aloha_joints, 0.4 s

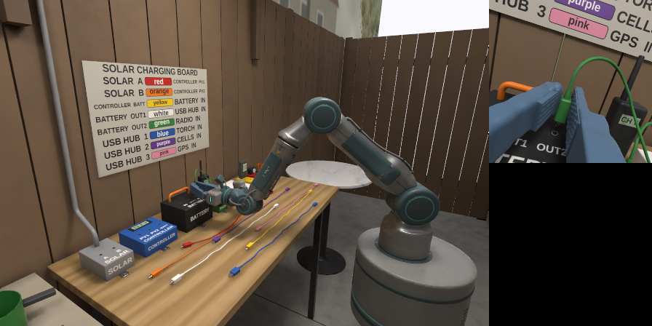R joints -36 42 108 -151 68 -14, 699 350 133, 98 16 7, 16 -99 0, 11. Torso joints 26. Base. Camera -134 985 513, 65 -71 -27, -74 -67 0
[-0.630, 0.742, 1.882, -2.635, 1.179, -0.243, 0.13, 0.026, 0.000, 0.000, 0.000]

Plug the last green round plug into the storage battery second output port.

[-0.631, 0.762, 1.878, -2.638, 1.195, -0.234, 0.00, 0.026, 0.000, 0.000, 0.000]
